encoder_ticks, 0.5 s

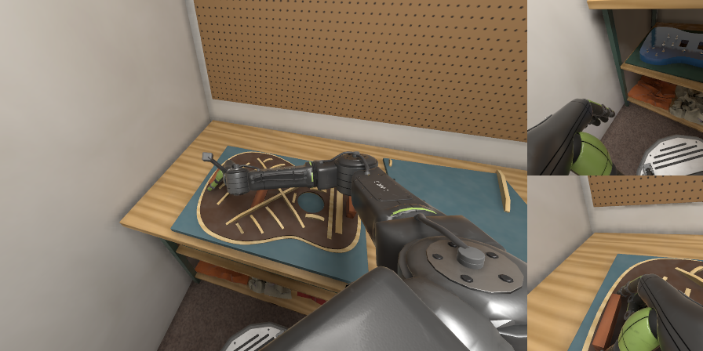R joints 62 36 -85 95 13 -63 137, 613 -129 905, 47 46 -75, 70 -71 0, 63, tips 15 -7 124, 15 100 125, 6 43 72, -10 40 62, -21 39 56. L joints -60 8 14 136 38 -47 1, 146 221 773, -8 -38 -92, -98 -13 14, 96, tips 15 12 123, 21 -106 124, 4 -106 125, -13 -107 122, -28 -104 102. Torso joints 460. Base. Head -29 46. Camera 91 -39 1432, 61 -33 -72, -48 -88 0
2754,2460,1086,3127,2196,1326,3609,63,15,-7,124,15,100,125,6,43,72,-10,40,62,-21,39,56,1363,2135,2211,3590,2478,1510,2063,96,15,12,123,21,-106,124,4,-106,125,-13,-107,122,-28,-104,102,460,0,0,2048,1722,2568

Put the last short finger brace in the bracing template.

2763,2464,1093,3138,2209,1315,3599,63,15,-7,124,15,101,125,6,43,74,-10,40,66,-21,39,60,1363,2135,2211,3590,2478,1510,2063,96,15,12,123,21,-106,124,4,-106,125,-13,-107,122,-28,-104,102,460,0,0,2048,1724,2568
